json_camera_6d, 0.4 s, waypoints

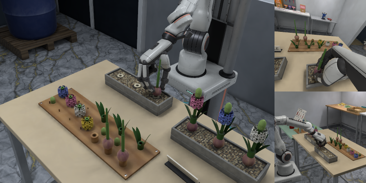R 80 -20 1184, 11 96 27, -96 17 -21, 25, tips 21 42 176, 33 88 178, 8 90 177, -15 61 79, -31 59 72. Base. Camera 764, 3 -81 -58
{"arm": {"position": [0.080, -0.020, 1.184], "rotation": [0.251, 0.237, -0.938, -0.962, 0.172, -0.214], "gripper": 0.025, "thumb": [0.021, 0.042, 0.176], "index": [0.033, 0.088, 0.178], "middle": [0.008, 0.090, 0.177], "ring": [-0.015, 0.061, 0.079], "little": [-0.031, 0.059, 0.072]}, "base": [0.000, 0.000, 0.000]}

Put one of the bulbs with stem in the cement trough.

{"arm": {"position": [0.080, -0.013, 1.189], "rotation": [0.250, 0.237, -0.939, -0.962, 0.171, -0.213], "gripper": 0.011, "thumb": [0.023, 0.057, 0.172], "index": [0.032, 0.080, 0.176], "middle": [0.008, 0.082, 0.175], "ring": [-0.015, 0.061, 0.079], "little": [-0.030, 0.059, 0.072]}, "base": [0.000, 0.000, 0.000]}
